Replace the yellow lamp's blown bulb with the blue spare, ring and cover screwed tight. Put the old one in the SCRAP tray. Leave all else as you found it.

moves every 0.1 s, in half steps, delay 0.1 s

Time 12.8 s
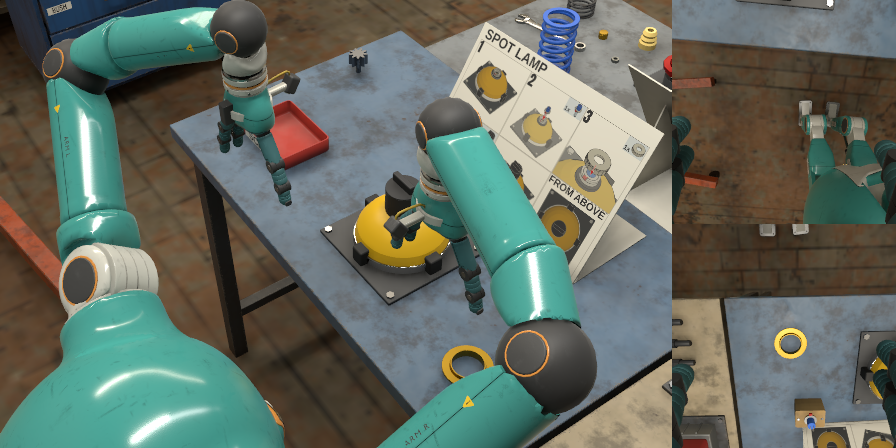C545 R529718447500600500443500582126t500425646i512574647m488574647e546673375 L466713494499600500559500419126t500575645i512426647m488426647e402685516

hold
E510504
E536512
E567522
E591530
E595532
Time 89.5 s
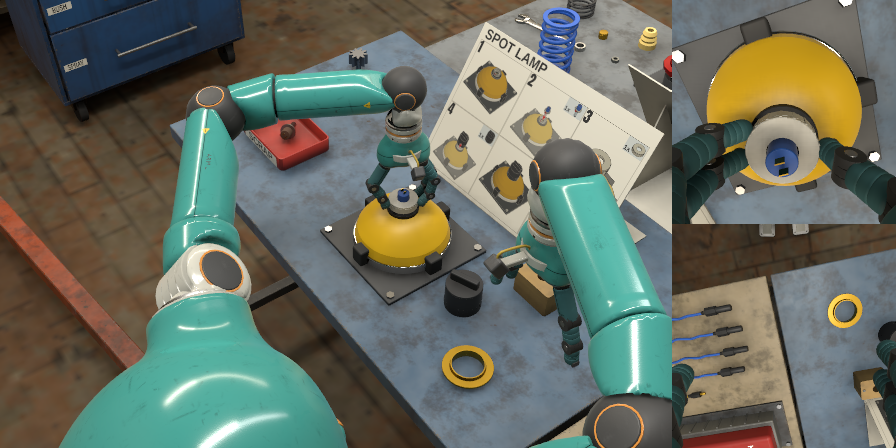C545 R559718428500600500458500591126t500425646i512574647m488574647e563673355 L522769535500600500403500476047t500532645i512470646m488468646e448716528

Lt500504500i500495500m500496500
Lm500498500
L500500500500492500500
L500500500500454500500i500499500e502494499
L500500500500414500500
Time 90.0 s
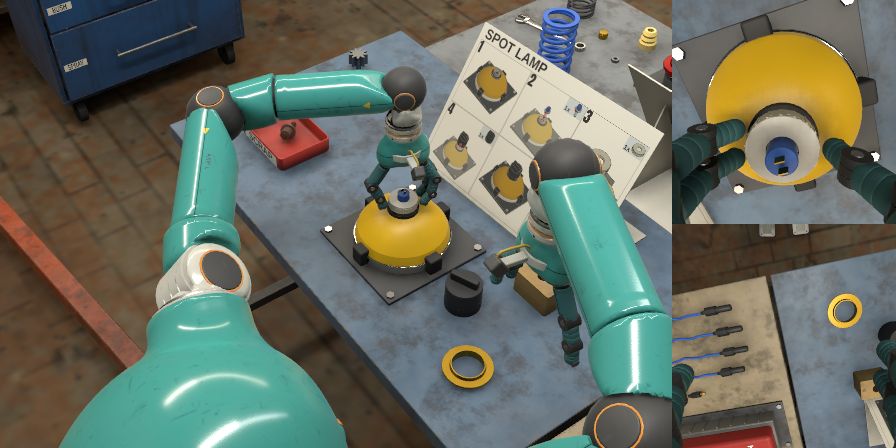C545 R559718428500600500458500591126t500425646i512574647m488574647e563673355 L522769535500600500404500473055t500537645i512464646m488464646e448716528

L500498500498394501500
L499500498498390501500
L499500498498390501500
L500500500498392501500
L501500502498390501500e499492498
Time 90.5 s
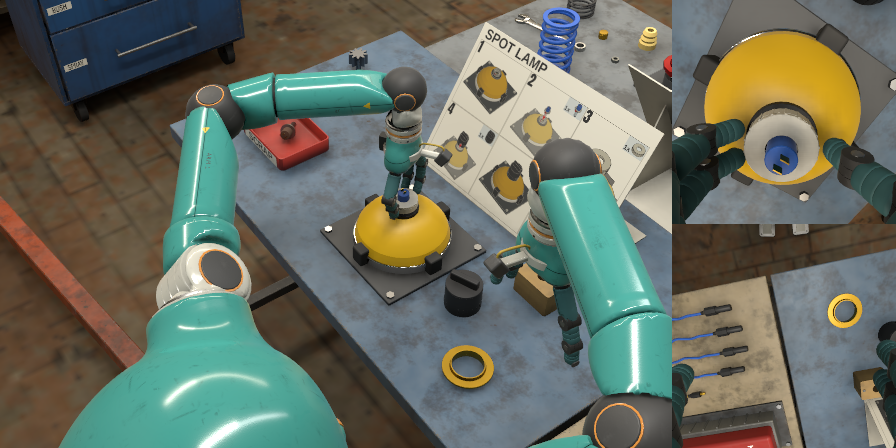C545 R559718428500600500458500591126t500425646i512574647m488574647e563673355 L521769535500600500464500407056t500537645i512464646m488464646e448716528

L502500499500390500500
L502498499500390500500
L500500500498392501500
L501500502498390501500
L501500502500390500500
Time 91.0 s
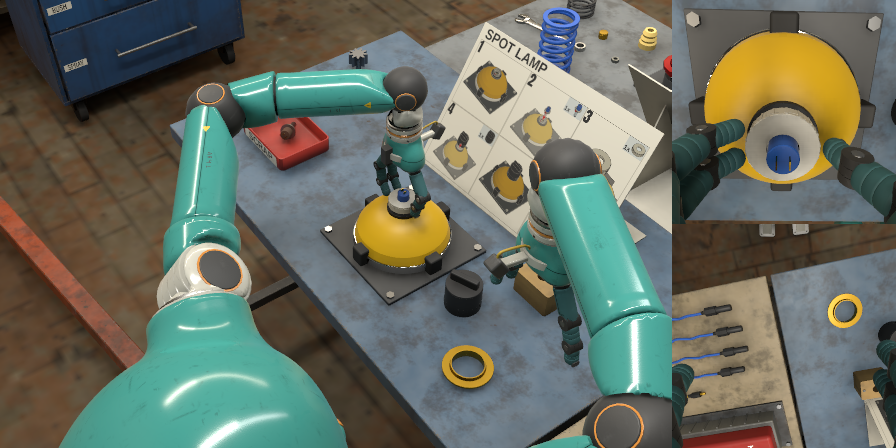C545 R559718428500600500458500591126t500425646i512574647m488574647e563673355 L522769535500600500562500421056t500537645i512464646m488464646e448715528

L500500500500390500500
L500500500497390499500
L501500502497390499500
L499500503498390501500e499492498
L498500501498390501500
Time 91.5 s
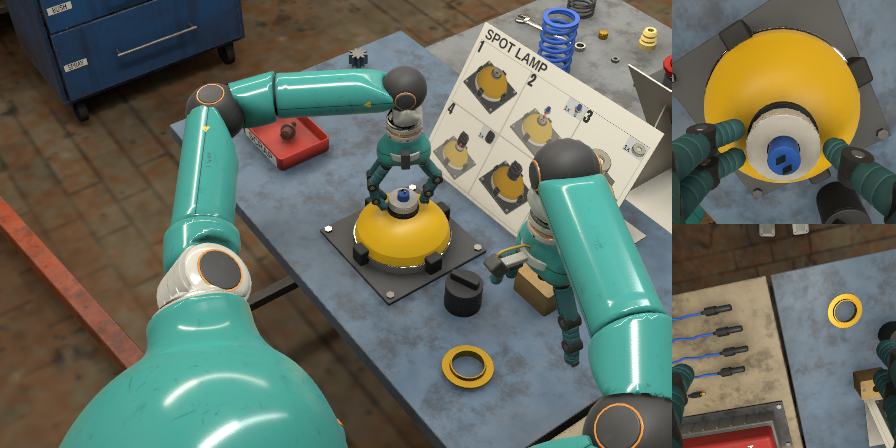C545 R559718428500600500458500591126t500425646i512574647m488574647e563673355 L522769535501600500599499513056t500537645i512464646m488464646e448715528

L500498500500390500500
L500500500498390501500
L500500500498392501500
L500500500498390501500
L500500500498390501500
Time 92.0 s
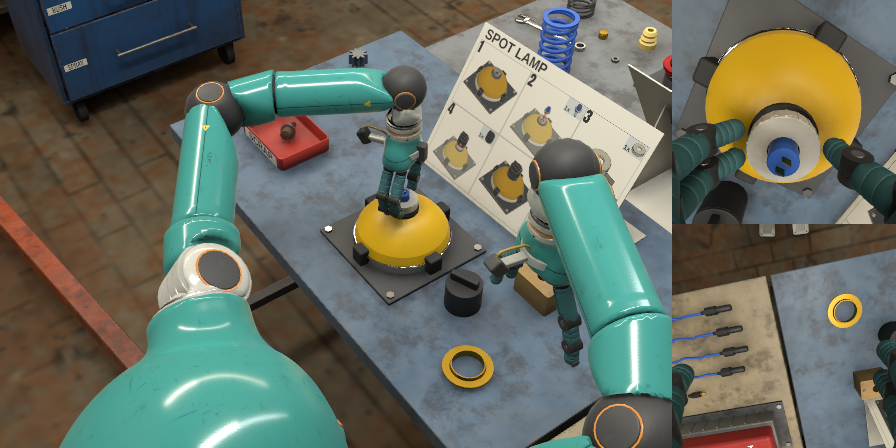C545 R559718428500600500458500591126t500425646i512574647m488574647e563673355 L522769535500600500539500592056t500537645i512464646m488464646e448714528

L500500500498390501500
L500500500500390500500
L498500501500392500500e499490498
L497500499498392501500
L499498498497390499500
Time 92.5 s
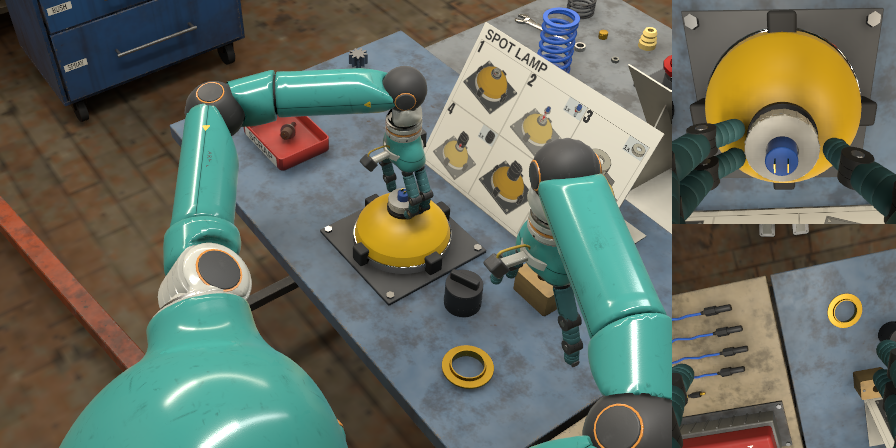C545 R559718428500600500458500591126t500425646i512574647m488574647e563673355 L521769535500600500441500581056t500537645i512464646m488464646e448713527

L499500498497398499500
L500500500500436500500
L500500500500478500500
hold
hold
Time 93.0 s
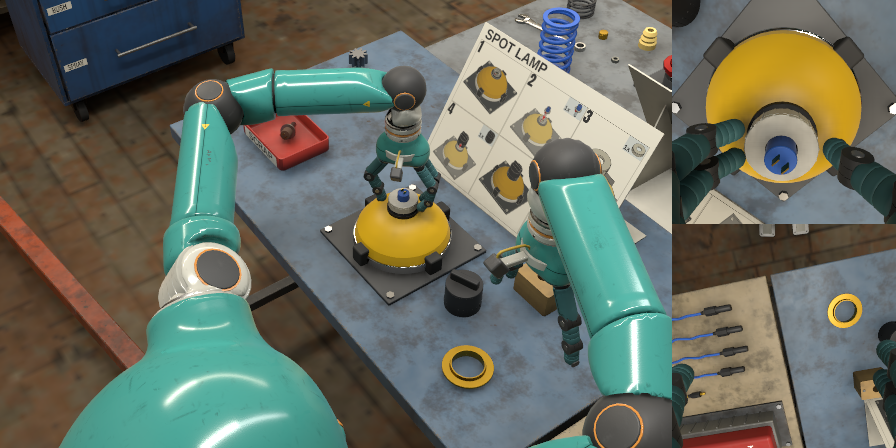C545 R559718428500600500458500591126t500425646i512574647m488574647e563673355 L521769535500600500403500524056t500537645i512464646m488464646e447713527

Lt500496500i500504500m500504500
Lt500492500i500507500m500507500
Lt500494500i500505500m500504500
Lt500498500m500502500
Lt500495499i500504499m500504499
Lt500486497i500511498m500511498
Lt500477493i500518496m500518496
Lt500477492i500518495m500519495
L500500500500508500500t500476492i500519495m500520495
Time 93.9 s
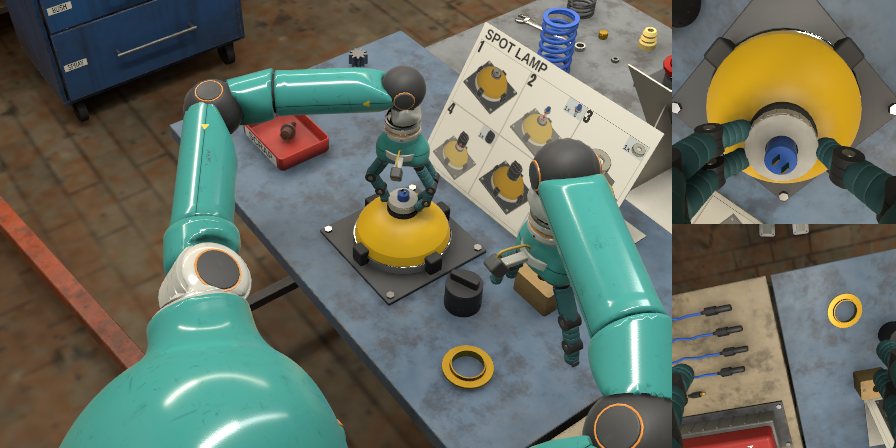C545 R559718428500600500458500591126t500425646i512574647m488574647e563673355 L521769535501600500403500524044t500530645i512470646m488469646e447713527

L500500500500546500500
L500500500501586502500i500519495
L500500500503606501500
L500500500502608499500
L500500500502610499500
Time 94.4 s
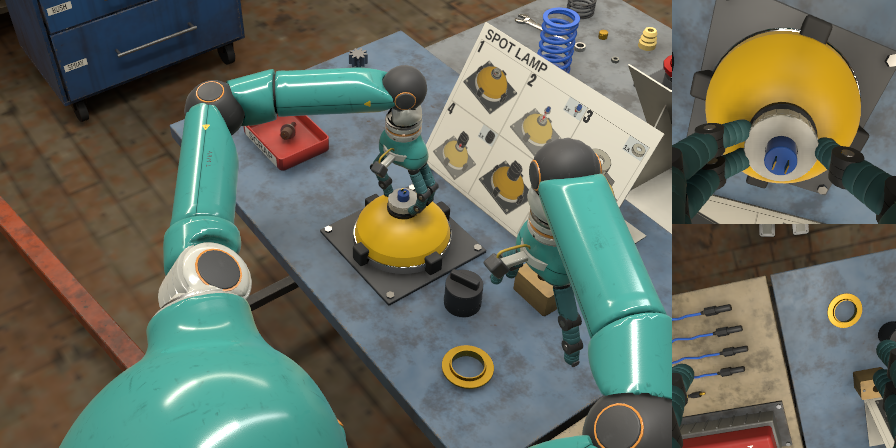C545 R559718428499600500458500591126t500425646i512574647m488574647e563673355 L521769535500600500429500570043t500530645i512470646m488469646e448713527

L502500499502610499500
L502500499503610501500e502496499
L502500499503610501500
L499500498500610500500
L499500498500610500500
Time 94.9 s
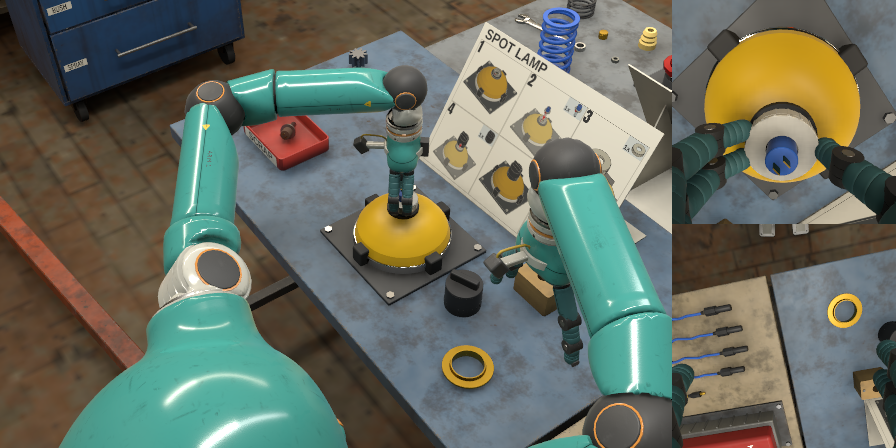C545 R559718428500600500458500591126t500425646i512574647m488574647e563673355 L522769536500600500524500597043t500530645i512470646m488470646e448714527

L499500498502610499500
L499500498502610499500
L499500498502610499500
L499500498503610501500
L499500498503610501500e502496499
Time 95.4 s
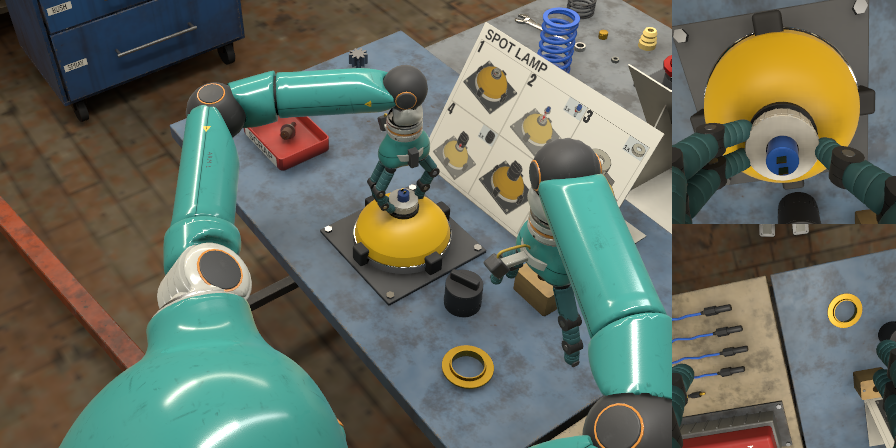C545 R559718428499600500458500591126t500425646i512574647m488574647e563673355 L522769535500600500596500529043t500530645i512470646m488470646e448715528

L497500499502610499500
L497500499502610499500
L497500499502610499500
L497500499500610500500
L497500499500608500500
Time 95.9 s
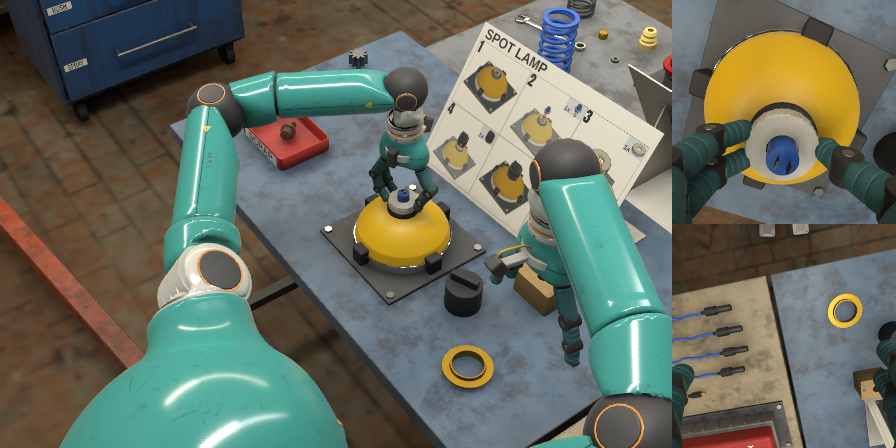C545 R559718428499600500458500591126t500425646i512574647m488574647e563673355 L522769535500600500573500432043t500530645i512470646m488470646e448715528

L497500499502610499500
L497500499502610499500
L496500500502608499500e497494499
L496500502502610499500
L498500501503610501500
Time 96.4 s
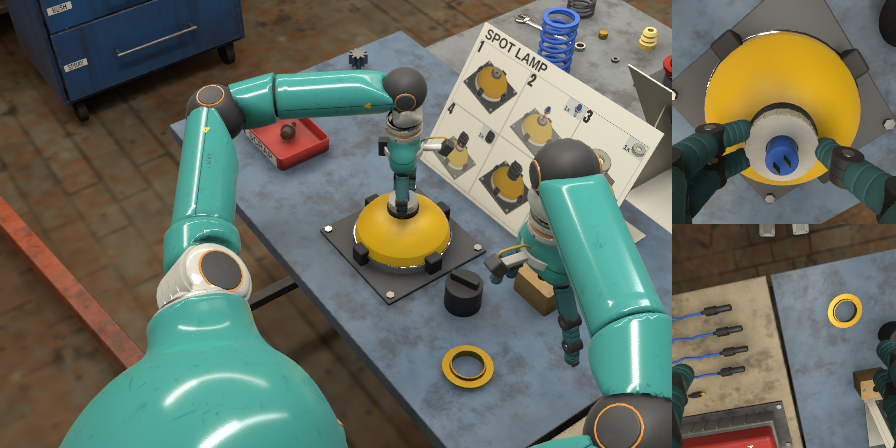C545 R559718428500600500458500591126t500425646i512574647m488574647e563673355 L522769535501600500480500402043t500530645i512470646m488470646e448715528

L498500501501610502500
L498500501500610500500
L498500501502602499500
L498500501502564499500
L498500501500524500500
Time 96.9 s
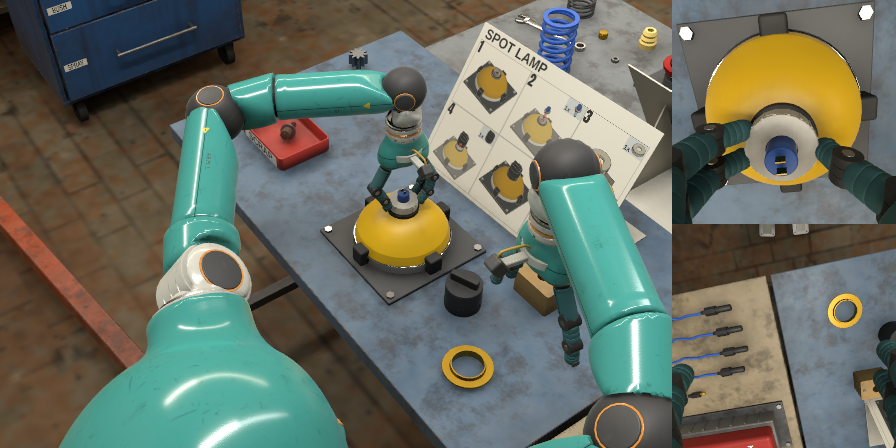C545 R559718428499600500458500591126t500425646i512574647m488574647e563673355 L521769535500600500406500466043t500530645i512470646m488470646e447716528

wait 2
Lt500482495i500514497m500514497
Lt500494498i500505499m500505499
Lt500501500i500499500m500499500
Lt500502500i500498500m500498500
Lt500503500i500497500m500497500
Lt500504500i500497500m500497500
Li500497500m500497500
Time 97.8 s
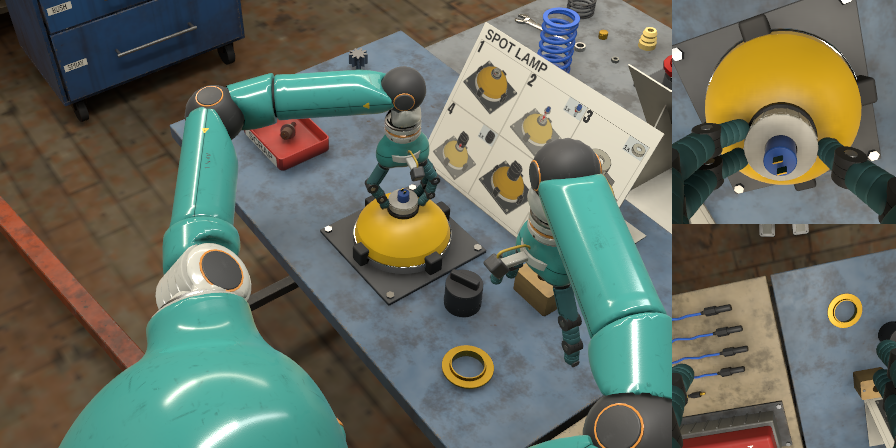C545 R559718428500600500458500591126t500425646i512574647m488574647e563673355 L521769535500600500403500476048t500532645i512467646m488467646e447716528

Lm500498500
L500500500500492500500t500502500m500499500
L502500499500458500500
L502500499500424500500
L502500499498408501500e504492498
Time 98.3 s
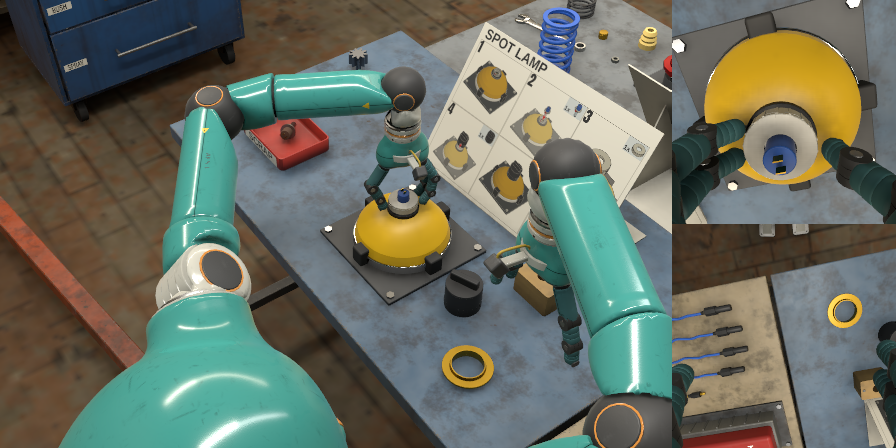C545 R559718428500600500458500591126t500425646i512574647m488574647e563673355 L521769535500600500407500462055t500536645i512465646m488464646e447716528

L500500500498404501500
L500498500500402500500
L500498500500404500500
L502500499497404499500
L502500499497402499500
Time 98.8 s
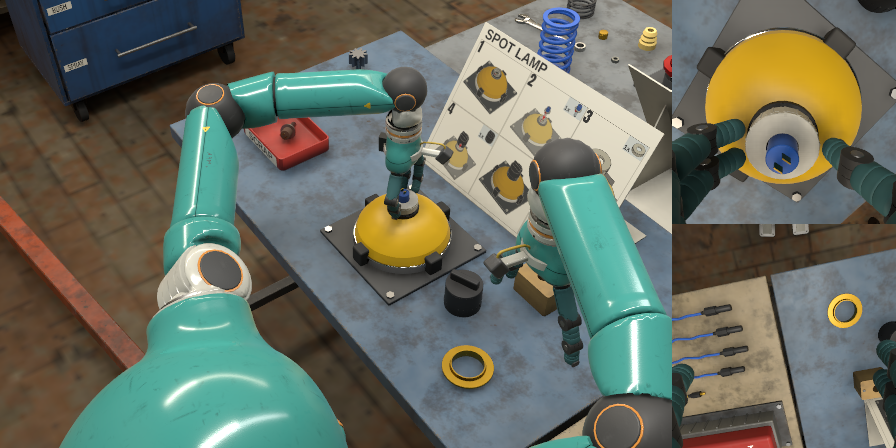C545 R559718428500600500458500591126t500425646i512574647m488574647e563673355 L521769535500600501471500404055t500536645i512464646m488464646e448715528

L500500500498402501500
L500500500500404500500
L500500500500404500500
L500500500498410501500
L501500502498444501500
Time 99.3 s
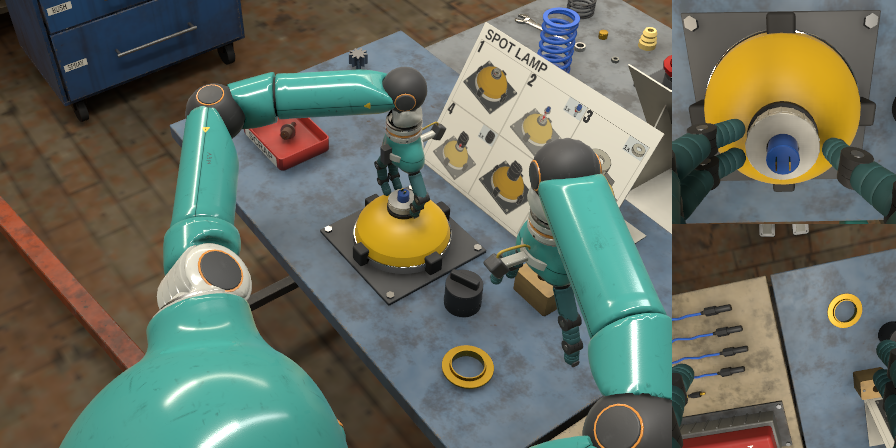C545 R559718428500600500458500591126t500425646i512574647m488574647e563673355 L522769535500600500558500419055t500536645i512464646m488464646e448715528

L501500502500480500500
L500500500
hold
hold
hold
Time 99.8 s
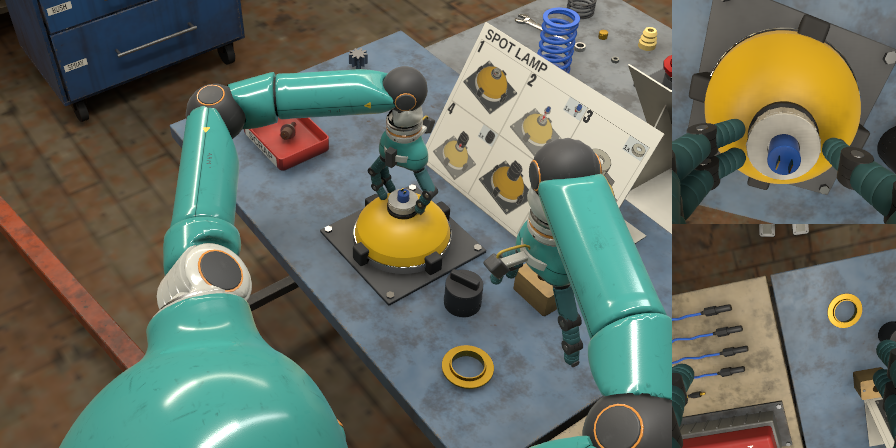C545 R559718428500600500458500591126t500425646i512574647m488574647e563673355 L522769535500600500577500436055t500536645i512464646m488464646e448715528

Lt500492500i500508500m500508500
Lt500498500i500502500m500502500
Lt500490499i500508499m500508499
Lt500482495i500513497m500512497
Lt500476493i500518496m500517496
L500500500t500478493
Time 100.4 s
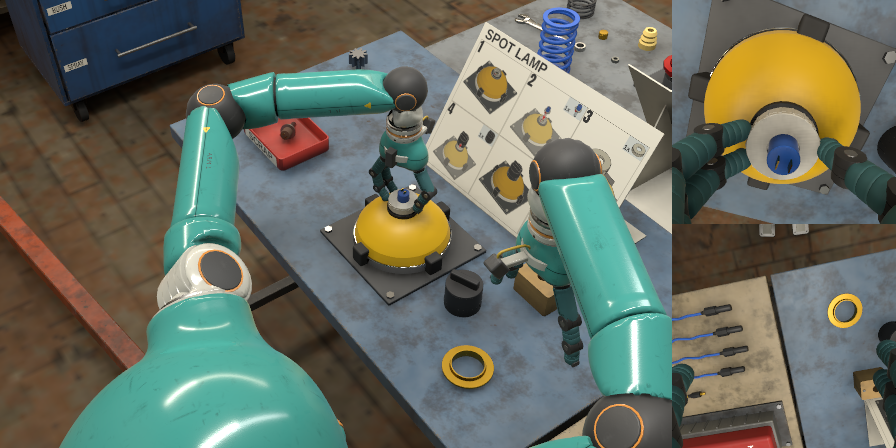C545 R559718428500600500458500591126t500425646i512574647m488574647e563673355 L522769535500600500576500436044t500531645i512469646m488470646e448715528

L500500500500522500500t500476493i500519496m500518496
L500500500500564500500e497496499
L500500500502594499500i500519495
L498500501502600499500
L498500501502604499500
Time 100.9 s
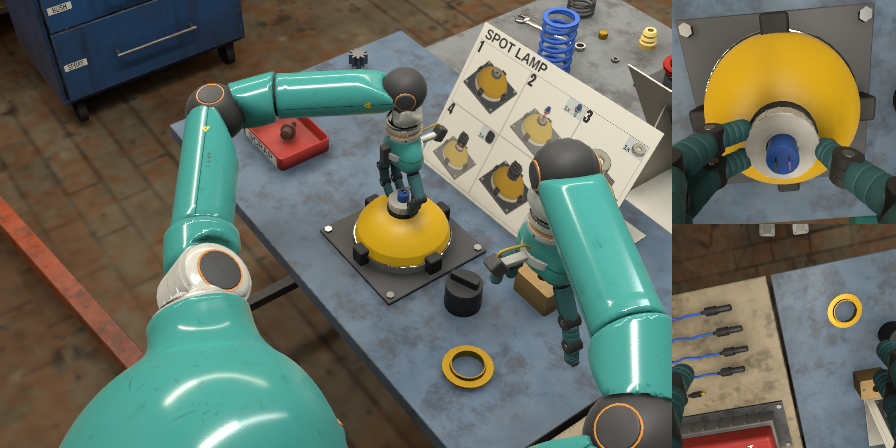C545 R559718428500600500458500591126t500425646i512574647m488574647e563673355 L522769535500600500536500407043t500530645i512470647m488470646e448715528

L500500500503604501500
L500500500503604501500
L500500500500602500500
L500500500500602500500e502496499
L500500500502604499500
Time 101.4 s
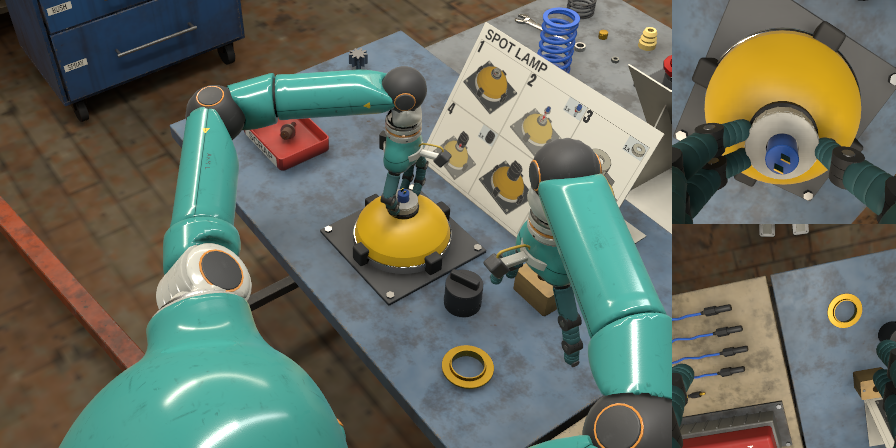C545 R559718428500600500458500591126t500425646i512574647m488574647e563673355 L521769535500600500443500418043t500530645i512469647m488470646e448716528

L500500500502582499500
L501502497502540499500
L503504496500514500500
hold
hold
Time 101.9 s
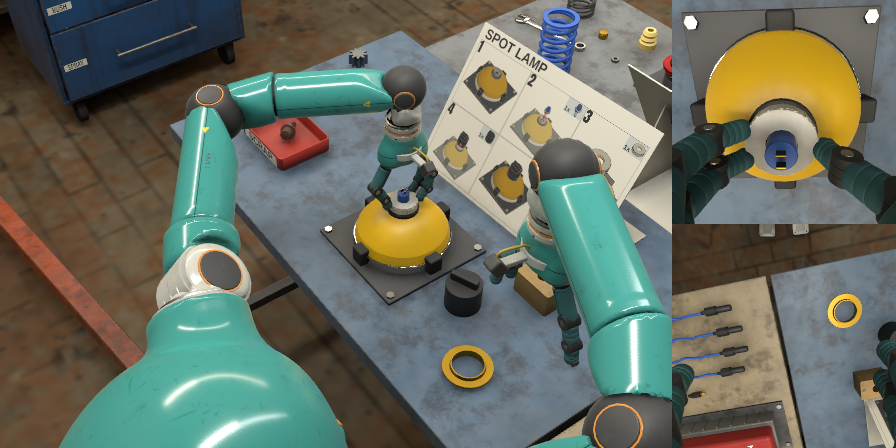C545 R559718428500600500458500591126t500425646i512574647m488574647e563673355 L521769536500600500413500451042t500529645i512469647m488472646e448715528

Lt500478493i500521494
Lt500489497i500511498m500508498
Lt500501500i500500501m500500501
Lt500502500i500498500m500498500
L502504495t500502500i500497500m500497500
Lt500503500i500496499m500497499
Lt500508501i500493500m500492500
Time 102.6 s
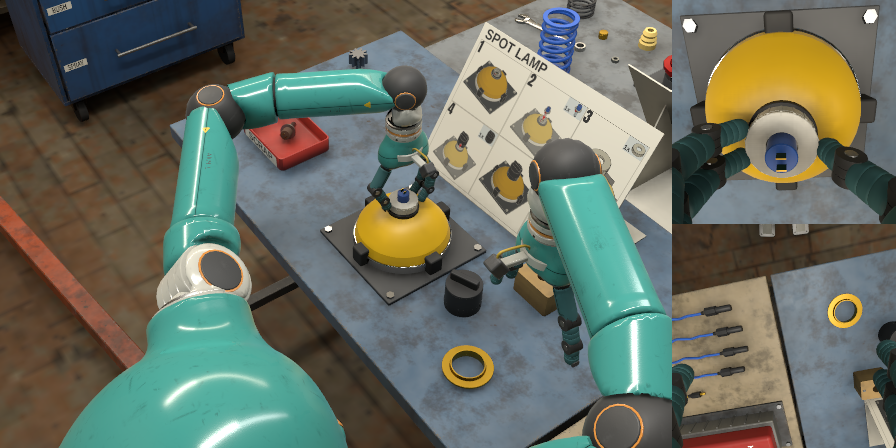C545 R559718428500600500458500591126t500425646i512574647m488574647e563673355 L521769535500600500412500452048t500532645i512467647m488468647e448716528

Lt500518501i500486500m500482500
Lt500514500i500489500m500484500
Lm500491500
hold
hold
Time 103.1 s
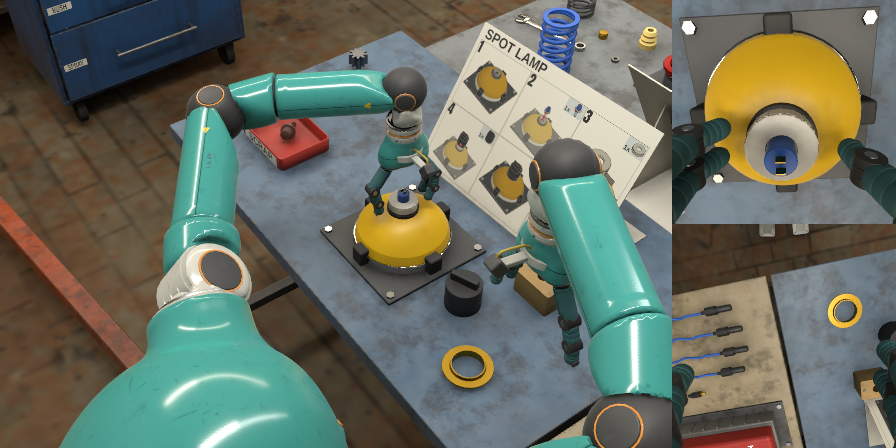C545 R559718428500600500458500591126t500425646i512574647m488574647e563673355 L521769535500600500412500453078t500548645i512454647m488452647e448716528

hold
L500494500
L498482501
L500466500500496500500
L503450496500492500500
L511448486500478500500
L521458474500454500500
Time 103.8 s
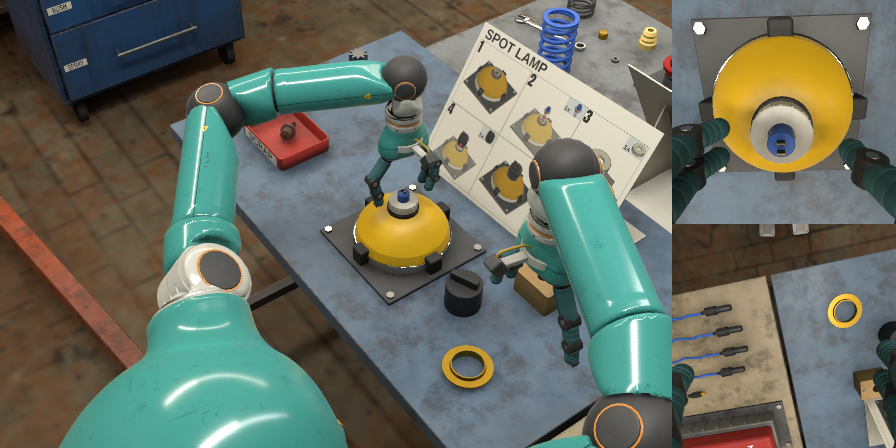C545 R559718428500600500458500591126t500425646i512574647m488574647e563673355 L521762535500600500413500450078t500548645i512454647m488452647e448714528

L529476464500432500500
L538490453498416501500
L540498445498406501500e543504497
L540500445498402501500e542500495
L541504447497400499500
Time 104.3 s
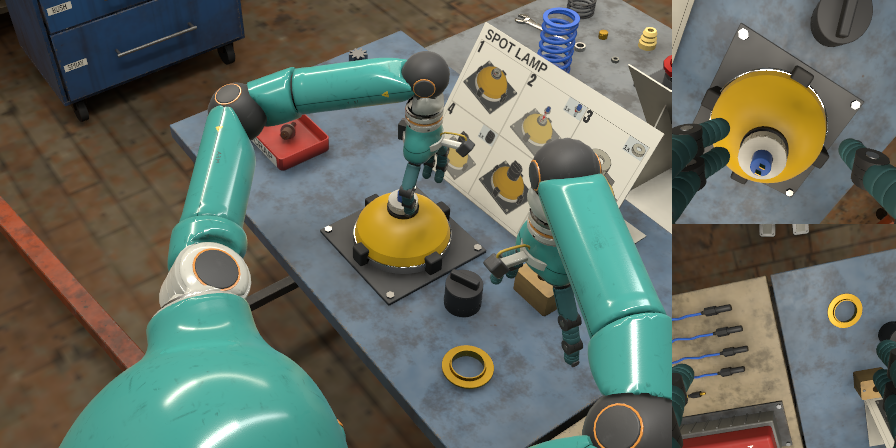C545 R559718428500600500458500591126t500425646i512574647m488574647e563673355 L530756524500600500462500408078t500548645i512453647m488452647e458715527

L541510447498400501500
L539516448498402501500
L538522449500400500500
L536528454500400500500
L531532459497402499500
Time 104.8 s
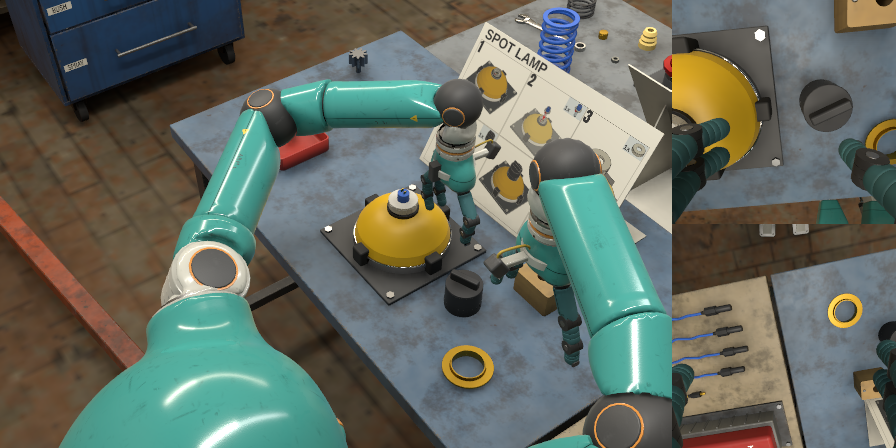C545 R559718428500600500458500591126t500425646i512574647m488574647e563673355 L541759510500600500552500414078t500548645i512453647m488452647e470717526

L525534468497404499500
L515536480498408501500e513506496
L508532489500426500500
L503522496500448500500
L500516500498470501500
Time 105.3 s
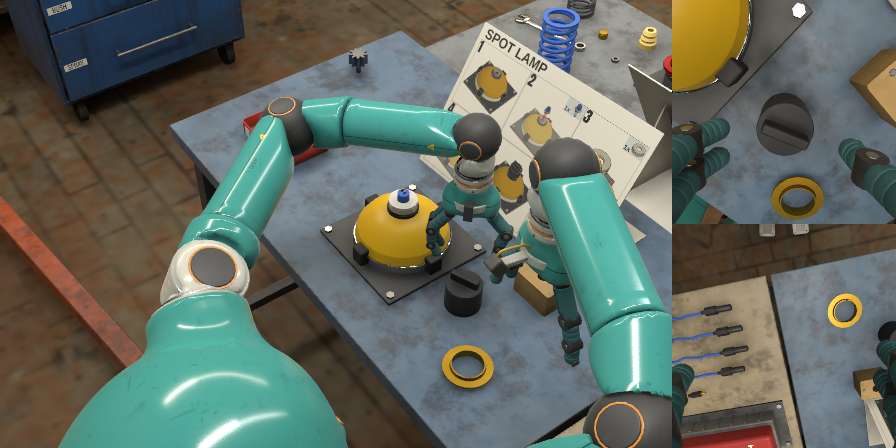C545 R559718428500600500458500591126t500425646i512574647m488574647e563672355 L547768503500600500598500482078t500548645i512453647m488452647e476720524

hold
hold
hold
L499506494t500497500i500501500m500501500
L498514487t500490500i500506500m500506500
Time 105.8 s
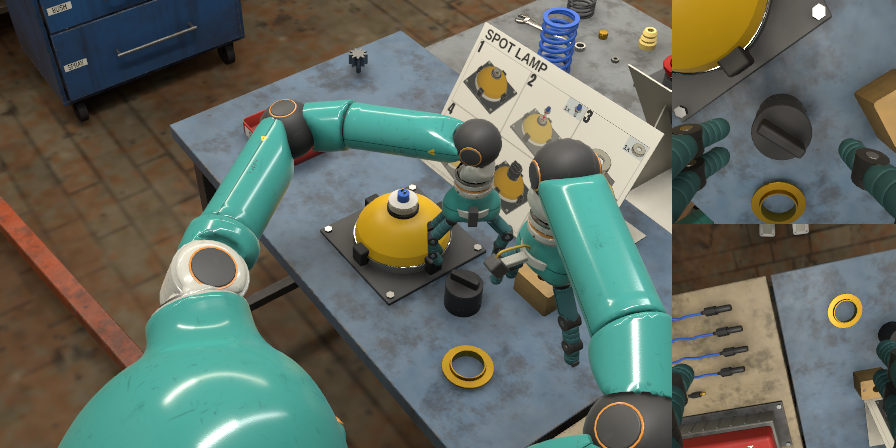C545 R559718428500600500458500591126t500425646i512574647m488574647e563672355 L547770502500600500600500495078t500548645i512454647m488452647e476721524

L499526483t500497500i500502500m500501500
L499538483t500491500i500508500m500508500
L499550489t500503500i500499500m500501500
L498554496
L500548500i500497500m500498500
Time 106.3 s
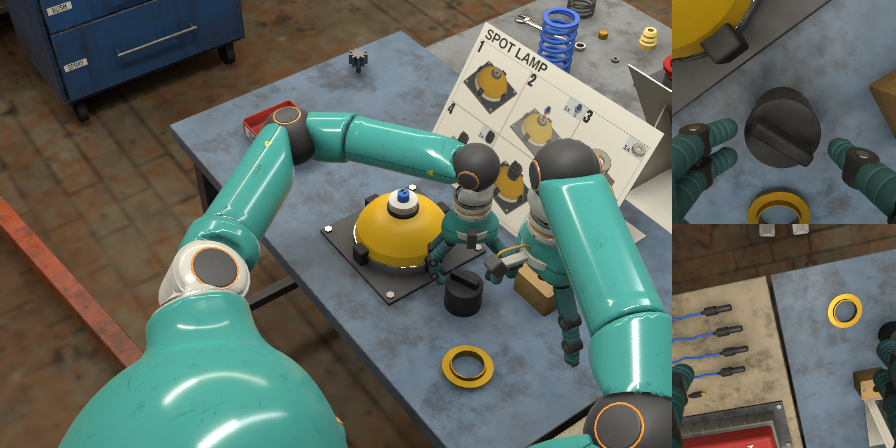C545 R559718428500600500458500591126t500425646i512574647m488574647e563672355 L546780499500600500600500495066t500542645i512458647m488458647e477725524

L500538500
L500524500
L500514500
hold
L500502500
